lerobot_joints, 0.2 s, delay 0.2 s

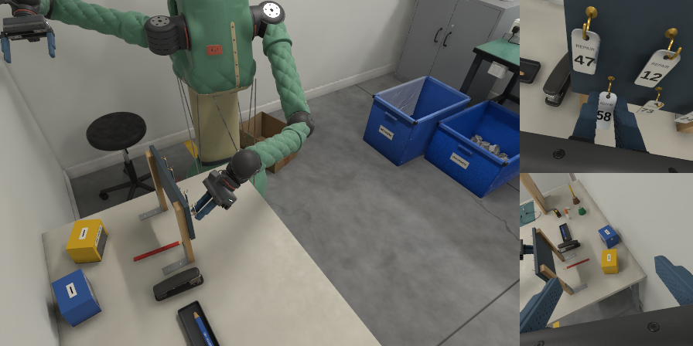R joints 81 130 -53 131 101 -51 -163, 407 -676 519, 84 -8 -53, -11 -99 -2, 110. L joints 59 -2 -49 72 69 -65 150, 888 -330 178, 13 -80 -59, -99 -16 0, 19. Torso joints 602. Base. Camera 1562 -408 985, -66 27 -70, 37 93 1
{"right_j1.pos": 80.7, "right_j2.pos": 130.1, "right_j3.pos": -52.9, "right_j4.pos": 131.1, "right_j5.pos": 101.1, "right_j6.pos": -51.0, "right_j7.pos": -163.2, "right_grip.pos": 100, "left_j1.pos": 59.0, "left_j2.pos": -2.1, "left_j3.pos": -48.5, "left_j4.pos": 71.9, "left_j5.pos": 68.7, "left_j6.pos": -64.8, "left_j7.pos": 150.2, "left_grip.pos": 17, "t1.pos": 602.3, "forward.pos": 0.0, "left.pos": 0.0, "turn_left.pos": 0.0}

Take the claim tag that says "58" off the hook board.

{"right_j1.pos": 80.8, "right_j2.pos": 130.1, "right_j3.pos": -53.0, "right_j4.pos": 131.1, "right_j5.pos": 101.1, "right_j6.pos": -51.0, "right_j7.pos": -163.2, "right_grip.pos": 100, "left_j1.pos": 67.4, "left_j2.pos": -4.0, "left_j3.pos": -55.1, "left_j4.pos": 66.7, "left_j5.pos": 66.5, "left_j6.pos": -77.9, "left_j7.pos": 156.3, "left_grip.pos": 0, "t1.pos": 602.8, "forward.pos": -0.1, "left.pos": 0.0, "turn_left.pos": 0.0}
